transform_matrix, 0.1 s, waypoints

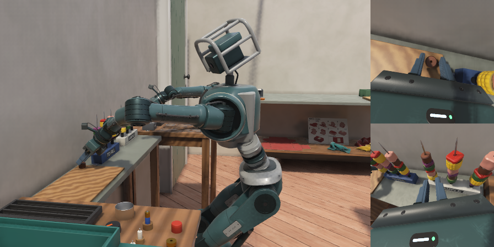R 528 -281 950, 79 35 -50, 41 -91 -1, 16. L 635 178 824, 68 0 -73, 1 -100 0, 37. Base. Camera -26 1418 1264, 17 -96 -21, -99 -17 0
right matrix: 0.462 0.406 0.789 0.528 0.199 -0.914 0.354 -0.281 0.864 -0.007 -0.503 0.950; gripper: 0.016
left matrix: 0.731 0.005 0.682 0.635 0.002 -1.000 0.005 0.178 0.682 -0.002 -0.731 0.824; gripper: 0.037
base: 0.000 0.000 0.000

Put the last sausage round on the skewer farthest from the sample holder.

right matrix: 0.461 0.406 0.789 0.528 0.199 -0.914 0.354 -0.281 0.865 -0.006 -0.503 0.950
left matrix: 0.729 0.006 0.685 0.635 0.009 -1.000 -0.001 0.179 0.685 0.007 -0.729 0.811
base: 0.001 0.001 0.001
